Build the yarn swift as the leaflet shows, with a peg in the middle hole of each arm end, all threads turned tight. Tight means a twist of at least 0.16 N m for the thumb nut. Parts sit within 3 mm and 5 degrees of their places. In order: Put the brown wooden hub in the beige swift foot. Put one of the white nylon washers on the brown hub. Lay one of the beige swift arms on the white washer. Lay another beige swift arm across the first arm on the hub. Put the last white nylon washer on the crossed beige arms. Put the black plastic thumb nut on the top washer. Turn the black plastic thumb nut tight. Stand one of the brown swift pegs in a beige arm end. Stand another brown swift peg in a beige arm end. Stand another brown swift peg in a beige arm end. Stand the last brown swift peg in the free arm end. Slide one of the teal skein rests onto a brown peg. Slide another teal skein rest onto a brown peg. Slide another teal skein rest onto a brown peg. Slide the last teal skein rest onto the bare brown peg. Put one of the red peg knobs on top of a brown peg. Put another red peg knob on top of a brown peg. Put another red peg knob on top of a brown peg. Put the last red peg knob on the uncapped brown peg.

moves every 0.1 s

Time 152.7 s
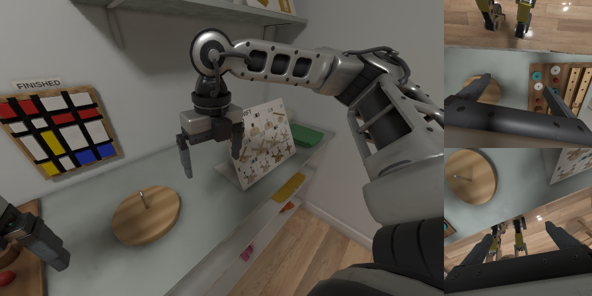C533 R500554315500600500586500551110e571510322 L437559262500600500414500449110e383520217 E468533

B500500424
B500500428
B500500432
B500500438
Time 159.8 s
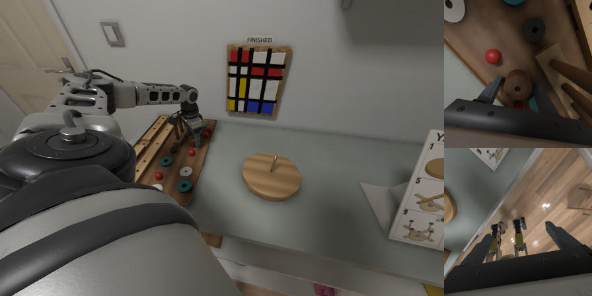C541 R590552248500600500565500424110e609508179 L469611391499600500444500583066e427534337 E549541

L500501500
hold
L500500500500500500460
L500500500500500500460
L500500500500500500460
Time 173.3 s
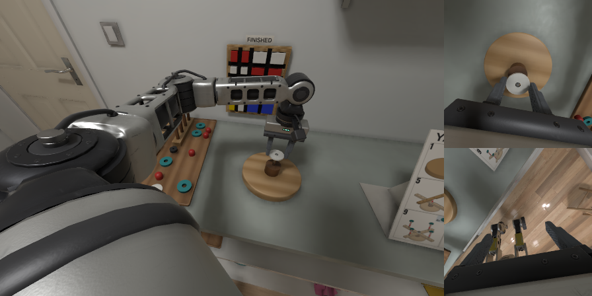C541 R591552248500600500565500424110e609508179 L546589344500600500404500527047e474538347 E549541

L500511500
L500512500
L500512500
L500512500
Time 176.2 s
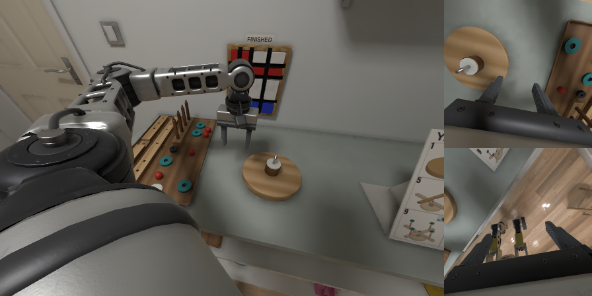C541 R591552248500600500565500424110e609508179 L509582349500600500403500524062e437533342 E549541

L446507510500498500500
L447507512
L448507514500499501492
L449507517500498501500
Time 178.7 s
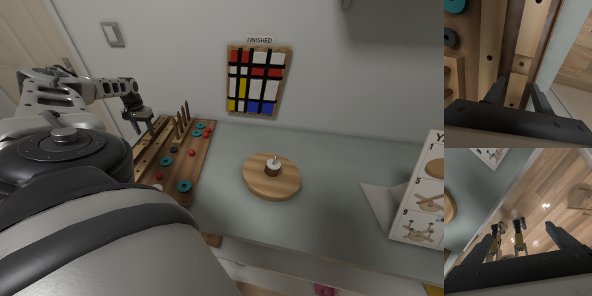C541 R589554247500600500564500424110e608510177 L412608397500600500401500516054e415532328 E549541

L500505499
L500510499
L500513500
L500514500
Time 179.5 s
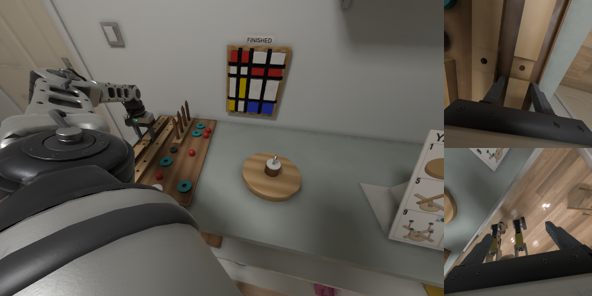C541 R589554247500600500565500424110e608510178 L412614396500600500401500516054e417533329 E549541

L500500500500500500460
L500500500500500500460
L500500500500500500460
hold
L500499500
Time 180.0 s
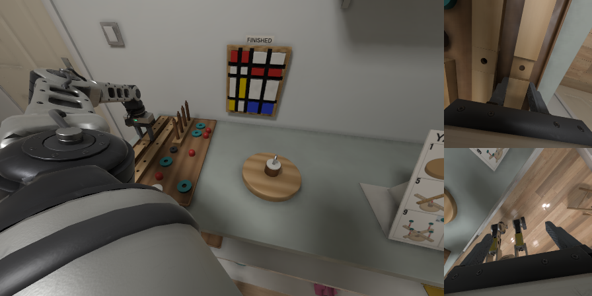C541 R589554247500600500565500424110e608510178 L412614396500600500401500516040e417533329 E549541

L500493500
L500484500
L500471500500501500500
L500460500500503500500
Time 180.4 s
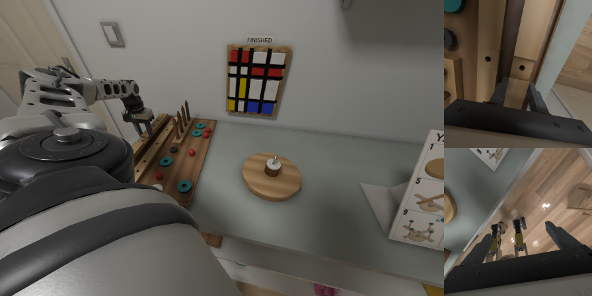C541 R589554247500600500564500424110e608510177 L412607396500600500401500516040e415531327 E549541

L500451500500506500500
L500447500500510500500
L500453499500511500500
L502462499500511499500
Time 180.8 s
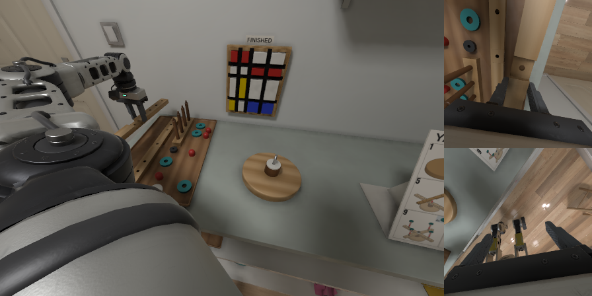C541 R589554247500600500564500424110e608510178 L413586396500600500404500530040e411529324 E549541

L507471498500509500500
L514478495500508500500
L525484491499510500500
L536487488499513500500
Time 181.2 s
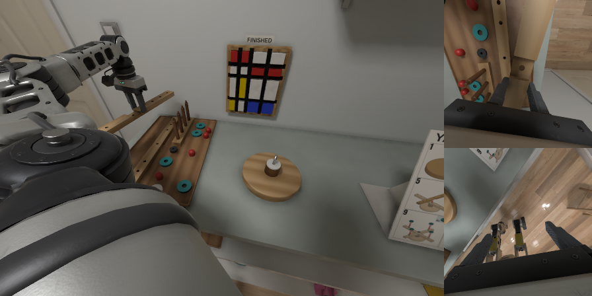C541 R589554247500600500565500424110e608510177 L419576394500600500410500543040e410528323 E549541

L544490486500515500500e497503498
L548492484500515500500
L551495483500516500500
L552498483499517500500
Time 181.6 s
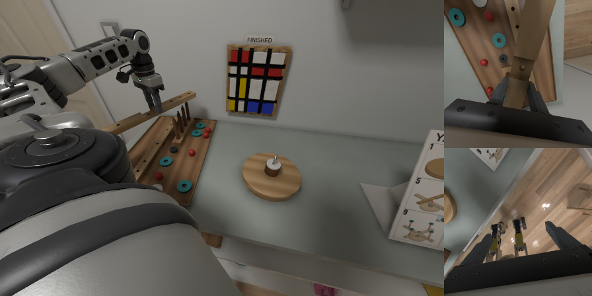C541 R589554247500600500565500424110e608510178 L439572387499600501423499563040e410529322 E549541

L552499483499517499500
L553500483499516499500
L552501483500516500500
L552502483500517500500
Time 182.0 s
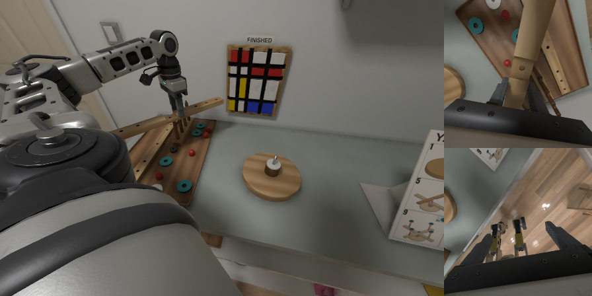C541 R589554247500600500565500424110e608510178 L462572379500600500441500581040e414529327 E549541

L552502483500517500500
L551503483499516500500
L551504483499516500500
L551504483500517500500
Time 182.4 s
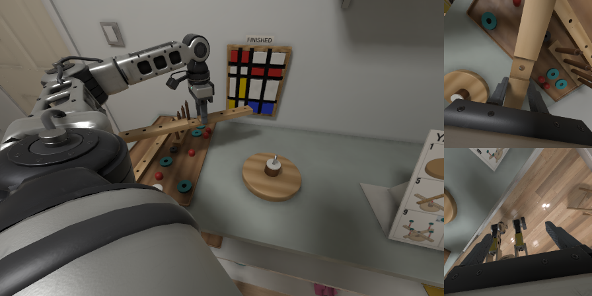C541 R589554247500600500565500424110e608510178 L485574372500600500463500593040e425532335 E549541

L551504483500517500500
L552504483500516500500
L552504483500516500500e537504516
L551505484500517499500e541502514
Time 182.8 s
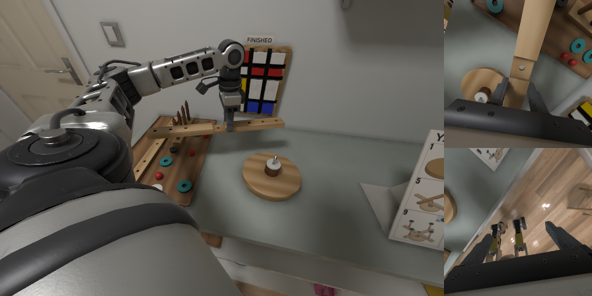C541 R589554247500600500564500424110e608510177 L508576364499600500488500599040e441534343 E549541

L551505484500517499500e541504511
L551506483500516500500e545504509
L551506483500515500500e546504506
L550505483500513500500e548502503
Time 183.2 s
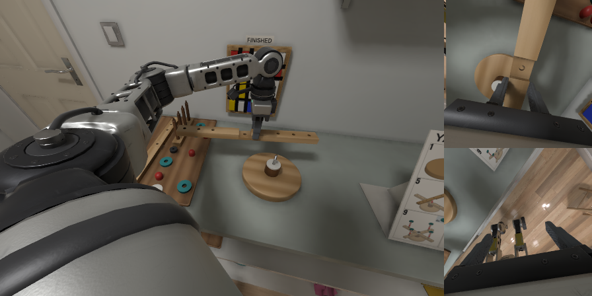C541 R589554247500600500564500424110e608510177 L531579356500600500514500599040e460536347 E549541

L548505484500509500500
L543505486500505500500
L531504490
L519502493
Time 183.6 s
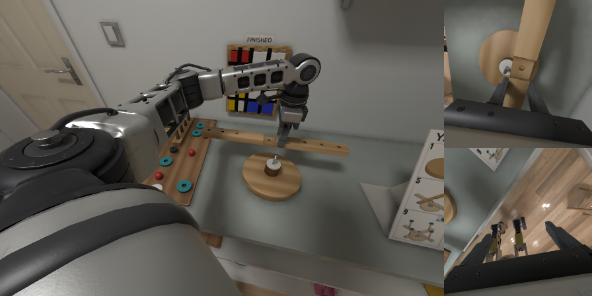C541 R591552248500600500565500424110e609508179 L550580352499600499523501597040e479535347 E549541

L509500497
hold
hold
hold
hold
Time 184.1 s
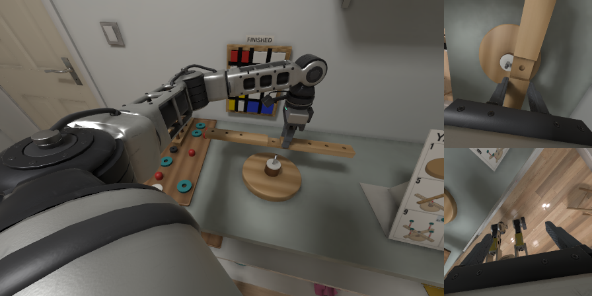C541 R591552248500600500565500424110e609508179 L552580351500600499522501597040e481536346 E549541

L501500495500501500500
L502501490
L503501486
L503501485
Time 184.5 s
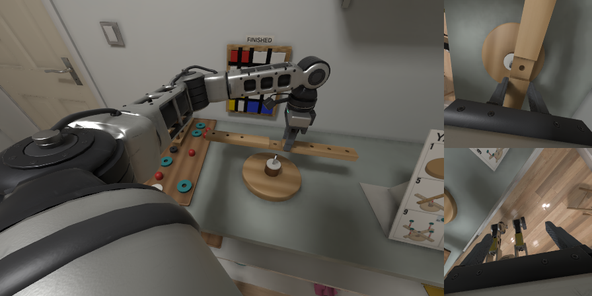C541 R591552248500600500565500424110e609508179 L553581347500600499523500597040e482536346 E549541

L503502486
L502503489
L501503493
L500504497
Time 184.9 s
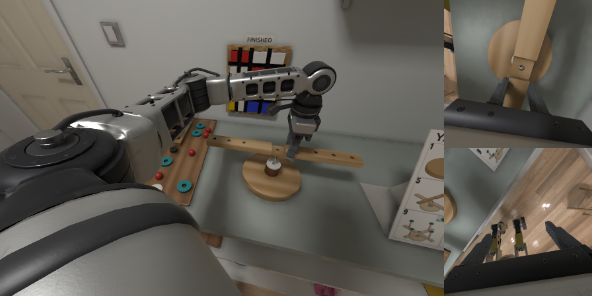C541 R591552248500600500565500424110e609508179 L554582342500600499523500597040e483537346 E549541

L500507499
L500510500
L500511500
L500511500
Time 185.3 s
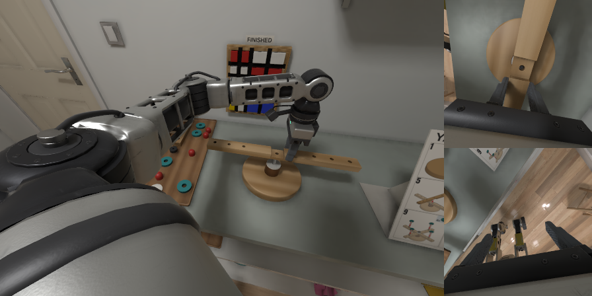C541 R591552248500600500565500424110e609508179 L554586342500600499523501597040e482539346 E549541

L500511500
L500512500
L500512500
L499511500
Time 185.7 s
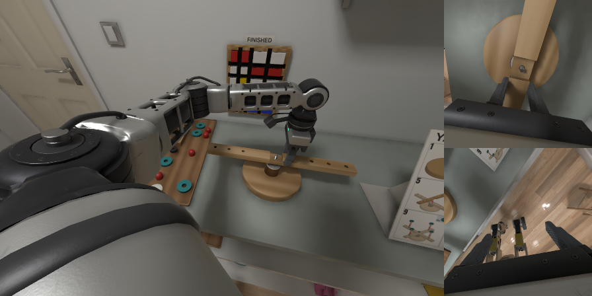C541 R591552248500600500565500424110e609508179 L554592342500600499523501597040e482542345 E549541

L499509500
L500507500
hold
hold
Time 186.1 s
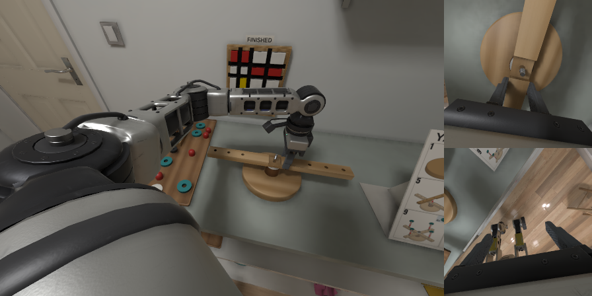C541 R591552248500600500565500424110e609508179 L554595342500600499523501597040e482543345 E549541

hold
L500500500500501500514
hold
hold
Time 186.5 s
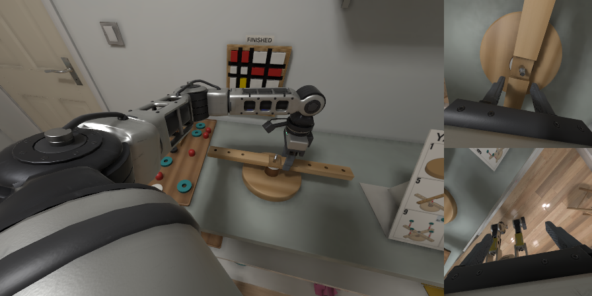C541 R591552248500600500565500424110e609508179 L554595342500600499524500597054e482543345 E549541

hold
L500497500
L500490500
L498483500
L493480502501499500500
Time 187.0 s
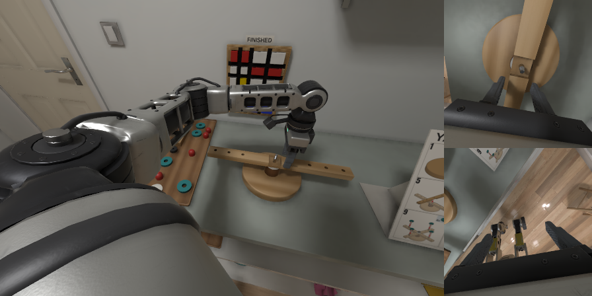C541 R591552248500600500565500424110e609508179 L554591342500600500524500597054e482541345 E549541

L483480507500497500500e483487505
L470481513500494500500
L459483518500490500500
L453486520500485500500
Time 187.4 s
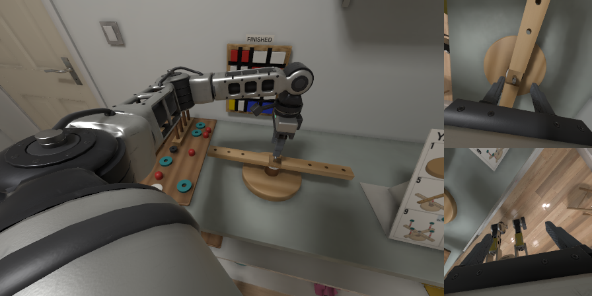C541 R590552248500600500565500424110e609508179 L542582347500600500515500599054e470536348 E549541

L451489520499483500500
L450491520499482501500
L450492521500482501500
L450493521500482501500
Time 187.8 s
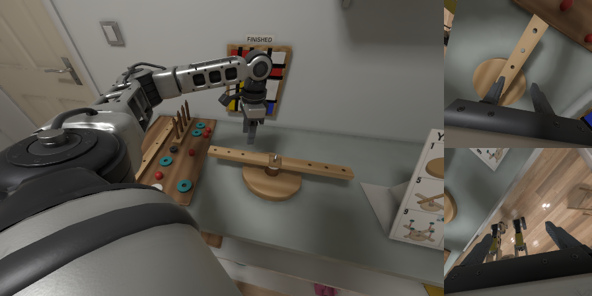C541 R591552248500600500565500424110e609508179 L520578357500600500488500599054e449534346 E549541

L450493521500482500500
L450494521500482500500
L450494521500482500500
L450494521500481501500
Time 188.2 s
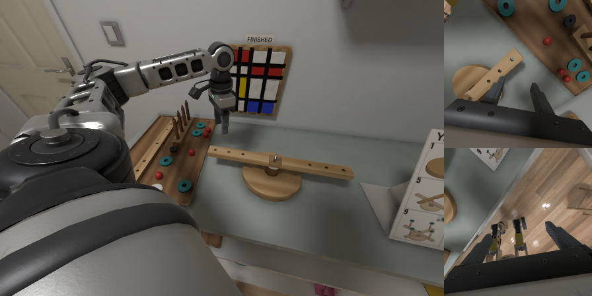C541 R591552248500600500565500424110e609508179 L498575366501600500461500592054e431531339 E549541

L450495521500481501500
L451495521500482500500
L450496521500482500500
L450497521500482501500
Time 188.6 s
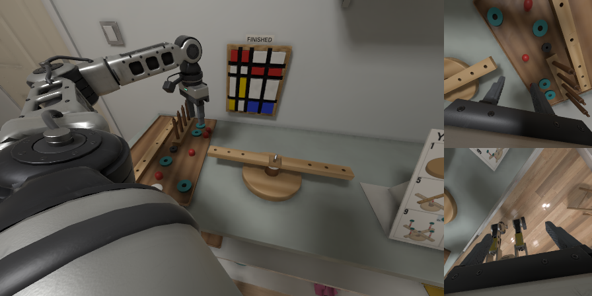C541 R591552248500600500565500424110e609508179 L475573375500600500436500577054e419528331 E549541

L450499521500482501500
L450500521500482500500
L450502521500482500500
L450504521501482500500
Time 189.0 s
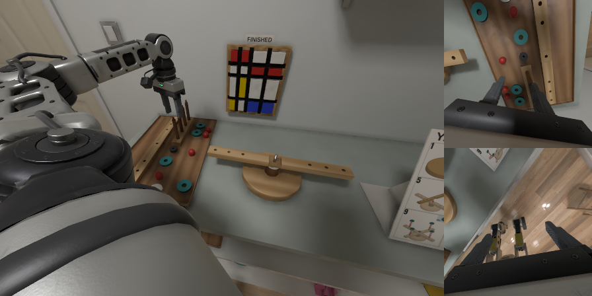C541 R590552248500600500565500424110e609508179 L453573385501600499417501556054e413526326 E549541

L452508520501483501500
L457512518500484501500
L465516515500486500500
L474520511500488500500
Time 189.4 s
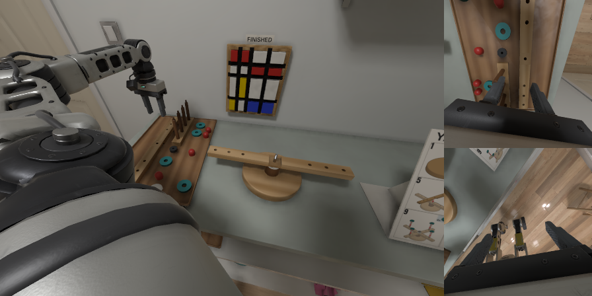C541 R591552248500600500565500424110e609508179 L434578393501600499406501535054e412526324 E549541

L484526507501489501500
L493533503501489501500
L498540501500491500500
L500544500500493500500
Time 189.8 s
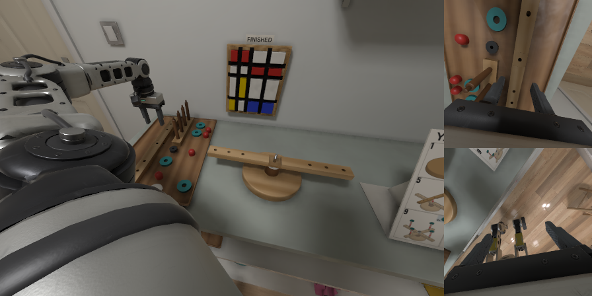C541 R591552248500600500565500424110e609508179 L430592395500600500402500519054e413526326 E549541

L500539500500496500500
L501527500
L501514500
L500505500
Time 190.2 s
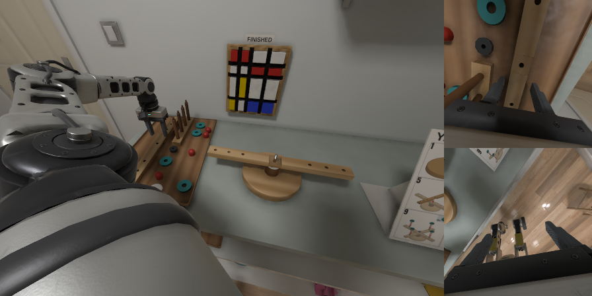C541 R591552248500600500565500424110e609508179 L430605395500600500401500516054e415528328 E549541

hold
hold
L500506500
L500514500500499500500
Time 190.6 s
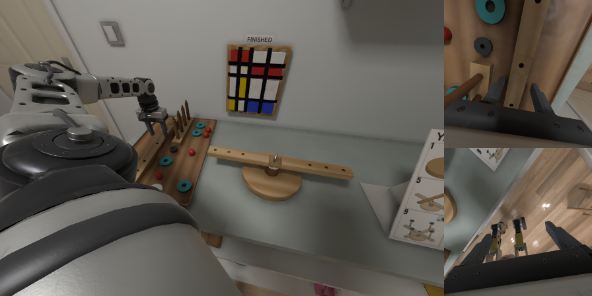C541 R591552248500600500565500424110e609508179 L430606395500600500401500516054e415528328 E549541

L501518500
L500517500
L500512500
L500507500
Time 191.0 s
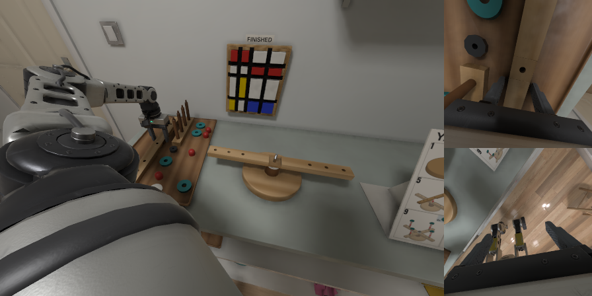C541 R591552248500600500565500424110e609508179 L430613395500600500401500515054e417530330 E549541

hold
hold
L500500500500500500460
L500500500500500500460
